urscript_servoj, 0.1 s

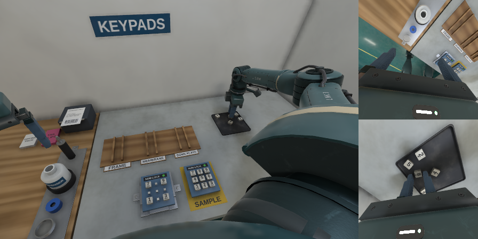R joints 65 73 -84 54 -86 71 115, 411 -636 34, 0 -1 -100, -71 70 0, 26. L joints 100 29 -85 97 -80 99 -111, 452 95 273, 0 0 -100, 0 -100 0, 110. Torso joints 386. Base. Head -39 42. Camera 94 -52 541, 58 -46 -67, -62 -78 0
servoj([1.1332, 1.2717, -1.4644, 0.9472, -1.4979, 1.2426, 2.0080]) # right
rq_move(196) # right
servoj([1.7421, 0.5094, -1.4771, 1.6858, -1.3997, 1.7282, -1.9443]) # left
rq_move(0) # left
set_torso([0.386])
set_base([0.000, 0.000, 0.0000])
set_head([-0.6744, 0.7336])

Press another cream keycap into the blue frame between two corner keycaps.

servoj([1.1152, 1.2583, -1.4664, 0.9292, -1.4903, 1.2234, 2.0073]) # right
